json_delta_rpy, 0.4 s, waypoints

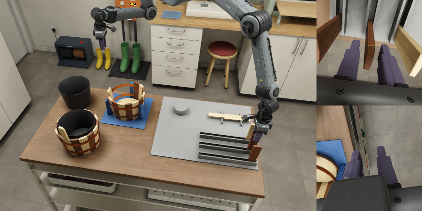R 320 -260 280, 0 0 -100, -72 -70 0, 25. L 82 752 147, 0 0 -100, -76 -65 0, 30. Base. Camera 996 1061 1155, -47 -55 -69, -76 65 1

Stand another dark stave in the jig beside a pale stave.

{"right": {"position": {"x": -0.1, "y": 0.1, "z": 0.0}}, "left": {"position": {"x": 0.5, "y": 0.2, "z": 0.2}, "rotation": {"roll": 0.1, "pitch": 0.0, "yaw": 0.0}, "grip": 0.10}, "base": {"forward": 0.2, "left": -0.6, "turn_left": 0.0}}
